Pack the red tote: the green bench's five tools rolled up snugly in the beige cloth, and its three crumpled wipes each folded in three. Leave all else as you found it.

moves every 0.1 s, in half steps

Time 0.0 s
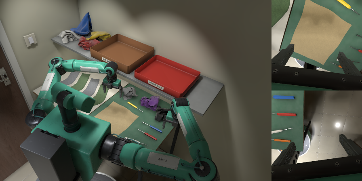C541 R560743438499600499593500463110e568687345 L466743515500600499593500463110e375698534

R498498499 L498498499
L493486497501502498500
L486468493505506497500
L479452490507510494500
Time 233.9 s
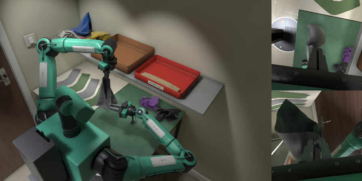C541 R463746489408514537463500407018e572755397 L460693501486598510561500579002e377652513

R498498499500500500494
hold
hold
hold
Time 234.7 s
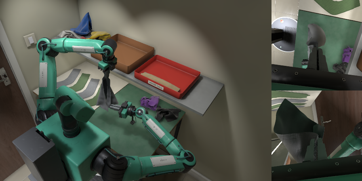C541 R463746489408514537463501407006e571755397 L460693501486598510561500579002e377652513

R498498499500500500495
hold
hold
hold
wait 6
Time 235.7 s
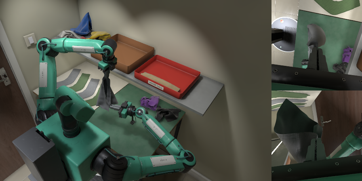C541 R463746489408514537463501407002e571755398 L460693501486598510561500579002e377652513

R505498495497502497500 L500500498500504500500
R510496491496504493500 L500500498500508500500
R514494489497504488500 L497500497500512500500
R513494487497502488500 L497502497502514500500
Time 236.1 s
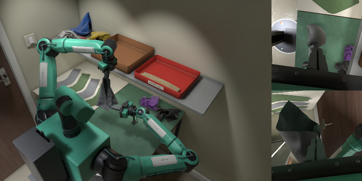C541 R466745487410520539460501408002e573750396 L460693500487598511566500575002e377653513

R517494486495504487500 L498502499502514500500
R519494485495504487500 L500502498500514500500
R519492485494504485500 L499502496500516500500
R521492485494504483500 L499502496500518502500
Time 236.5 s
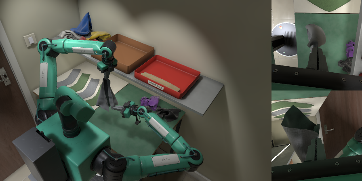C541 R470744484414531541458501409002e576741392 L460694500488598513575500566002e377654515

R523490482494504483500 L497502497500520502500
R522488480492506483500 L497504497502522500500e501504504
R522486480492506481500 L497504497502522500500
R525486482493506479500 L497502497500522500500
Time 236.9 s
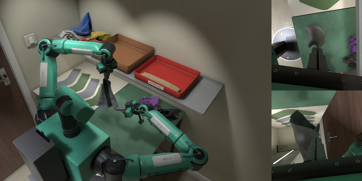C541 R476742480421545542454502411002e578729387 L460695500490598516585500553002e376655516

R525484482493506479500 L500504498500524502500
R525482482491506479500e500442484 L500504498502524501500
R525480482491506478500e499442486 L499504496502524500500
R523478482491506478500 L497504497502526500500
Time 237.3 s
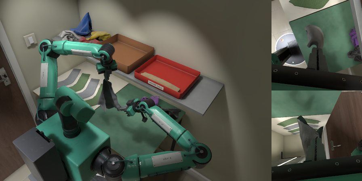C541 R482738477432560542451505413002e579717383 L460696500493598519593500536002e376657517

R523478482491506478500 L497504497500526500500
R523478482491506478500 L497504497500526502500e500506508
R523476484493508477500 L499504496502526501500
R521474485493508477500 L499504496502526500500
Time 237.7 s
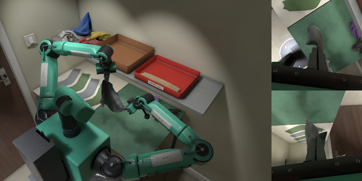C541 R487733473445573541447508415002e577707381 L460698499496598521599500517002e376658519

R519474483491506478500 L497506497502526500500
R519472485491506478500 L498504499502526500500
R519472485491506478500 L499504496502526500500
R517472486491506478500 L499504494500526500500
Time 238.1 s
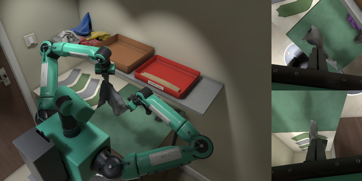C541 R492727470460584537445511417002e575697381 L460699498501597522600500497002e375661521

R516472488493506477500 L497504497500526500500e496508507
R516472488493508477500 L498504499502526500500
R514472489491508478500 L497504497502524500500
R512472491491506479500 L499504496502524500500
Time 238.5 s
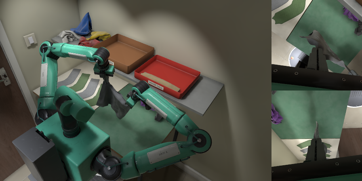C541 R496721468477591534443515419002e572688382 L460700498505597523598500478002e374663523

R512472491491506479500 L499504496502524500500
R510472491493506479500 L499504496502522500500
R509472494493506481500e478458509 L497504497500522500500
R507474494493506481500 L497504497500522500500
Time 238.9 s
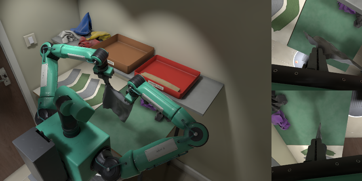C541 R499716467492595529442519421002e567679384 L460701498509597522592500461002e373666525

R507474494494504483500 L500502498502520500500
R505476495494504483500 L500502498502518500500
R505476495494506485500 L499502496502518500500
R503478497494506485500 L499502496502516500500e495508503
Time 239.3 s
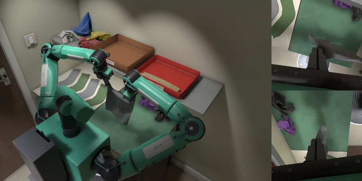C541 R500710466505597525441523422002e562672387 L460702497513597522586500448002e373668527

R501480498495504487500 L499502496500514500500
R501480498495502489500 L497502497500514500500
R501482498496502491500 L500502498500512500500
R501488498496502491500 L500500498500510500500
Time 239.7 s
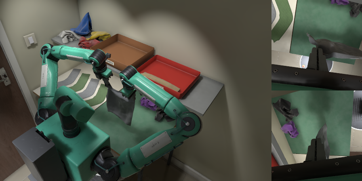C541 R501707466514597520442525422002e559668389 L460703497515597520580500440002e372670528

R501492498499502494500
hold
hold
hold
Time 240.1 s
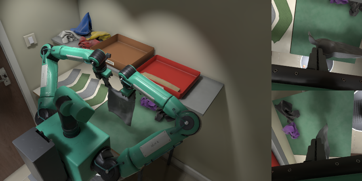C541 R501706466516597520442525423002e558666390 L460703497515597520579500439002e372670528

hold
hold
hold
hold
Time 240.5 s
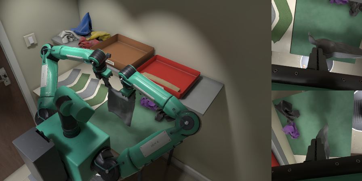C541 R501706466515597520442525423002e558666390 L460703497515597520579500439002e372670528

hold
hold
hold
hold
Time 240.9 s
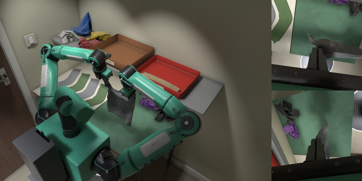C541 R501706466515597520442525423002e558666390 L460703497515597520579500439002e372670528

R497496497
R497490497e500490500 L500492498e498492500
R500484498e500482500 L500484498e498484500
R500478498e500476502 L497476497e500478502
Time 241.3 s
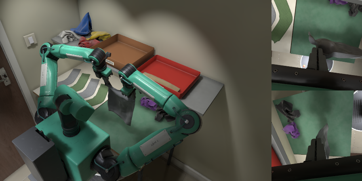C541 R501704466515597520442525423002e557664389 L460701497515597520579500439002e371668528

R500472498e500472502 L497470497e500474502
R498464499e500466502 L500464498e500468502
R498458499e500464502 L500458498e500464502
R500452498e500462502 L500452498e502460500
